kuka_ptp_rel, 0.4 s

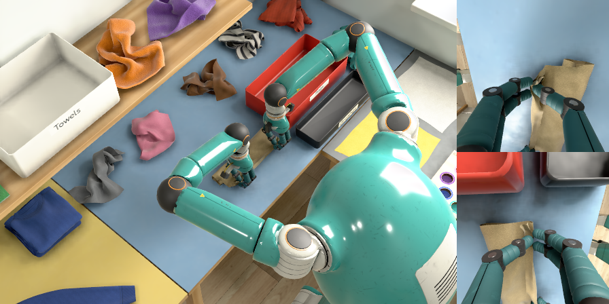R joints 116 68 -93 118 -87 72 74, 441 -159 28, -4 0 -100, -100 -1 4, 0, tips 0 -8 144, 12 8 146, -12 7 145. L joints 119 45 -92 108 -86 73 88, 439 24 27, -3 -1 -100, 100 1 -3, 0, tips 0 8 144, 12 -8 145, -12 -8 146. Torso joints 362. Base. Camera -223 768 1614, 39 -41 -82, -76 -65 -4

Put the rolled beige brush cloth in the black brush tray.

R: PTP_REL {A1 -0.08, A2 0.59, A3 0.04, A4 1.84, A5 -0.49, A6 -0.04, A7 1.31}
R: GRIP(17.2)
R: SET_thumb({thumb_x 0.0, thumb_y -6.0, thumb_z 0.2})
R: SET_index({index_x 0.0, index_y 5.7, index_z 0.2})
R: SET_middle({middle_x 0.0, middle_y 6.3, middle_z 0.0})
L: PTP_REL {A1 0.03, A2 0.21, A3 -0.02, A4 1.53, A5 -0.39, A6 -0.10, A7 1.38}
L: GRIP(17.5)
L: SET_thumb({thumb_x 0.0, thumb_y 5.4, thumb_z 0.5})
L: SET_index({index_x 0.0, index_y -4.8, index_z 0.4})
L: SET_middle({middle_x 0.0, middle_y -4.9, middle_z 0.5})
